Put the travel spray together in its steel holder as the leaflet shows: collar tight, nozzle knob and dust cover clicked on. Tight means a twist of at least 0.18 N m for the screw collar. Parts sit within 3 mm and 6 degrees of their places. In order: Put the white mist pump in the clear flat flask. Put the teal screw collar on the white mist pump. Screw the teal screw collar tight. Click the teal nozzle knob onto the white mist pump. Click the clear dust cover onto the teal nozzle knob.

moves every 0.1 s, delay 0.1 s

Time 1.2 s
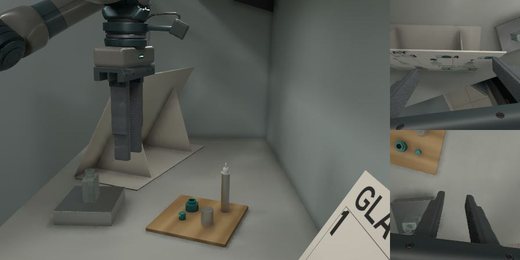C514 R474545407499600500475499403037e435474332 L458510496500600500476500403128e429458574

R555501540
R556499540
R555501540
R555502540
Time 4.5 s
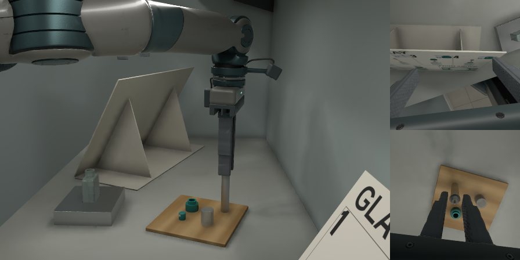C514 R512563435500600500475500403026e449491378 L458510496500600500476500403128e429458573

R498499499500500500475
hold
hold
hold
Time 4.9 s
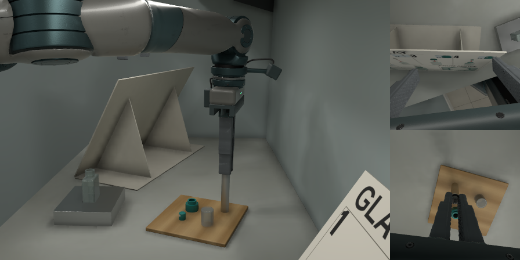C514 R512563435500600500475500403011e449491378 L458510496500600500476500403128e429458573

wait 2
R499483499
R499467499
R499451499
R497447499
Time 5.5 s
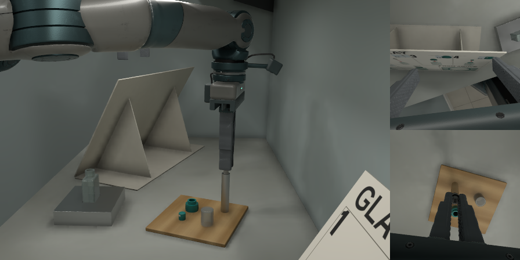C514 R513557435500600500475500403012e448487379 L458510496500600500476500403128e429458573

R495453499
R490465500
R474478501
R457487501e495483469
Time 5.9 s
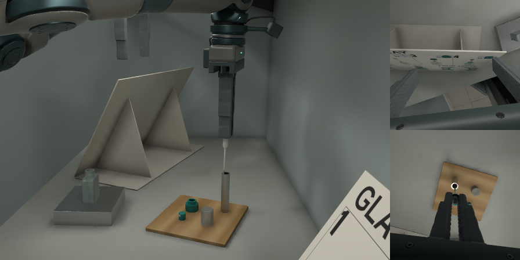C514 R511542435500600500475500403011e447479377 L458510496500600500476500403128e429458573

R442492501
R433494502
R429495503
R428495503
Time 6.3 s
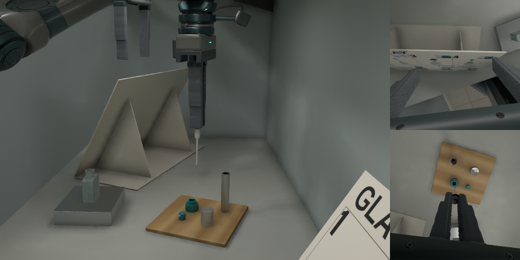C514 R492539436501600500475500403011e444472363 L458510496500600500476500403128e429458573

R428495503
R428496503e491485481
R428496503
R429496503
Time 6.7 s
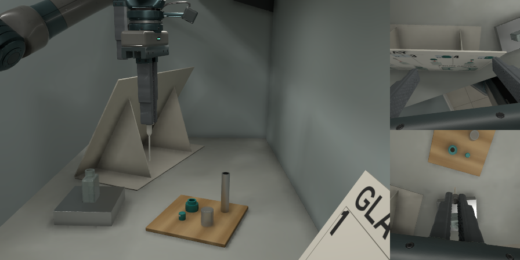C514 R468538437501600500475500403011e441467355 L458510496500600500476500403128e429458574

R434498502
R442501502
R458506502
R474510501
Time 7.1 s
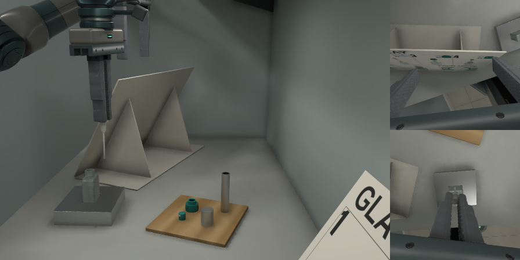C514 R446538438501600500475500403011e439463353 L458510496500600500476500403128e429458573

R487510500
R494508500
hold
hold
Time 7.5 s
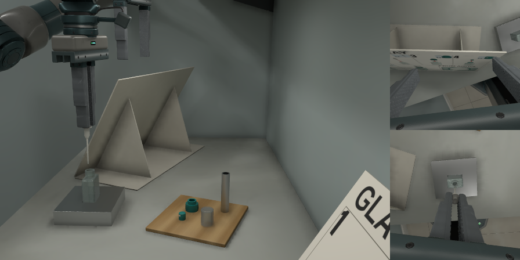C514 R442541438500600500475500403011e440465354 L458510496500600500476500403128e429458573

hold
R499511499
R500523499e505512501
R499534498
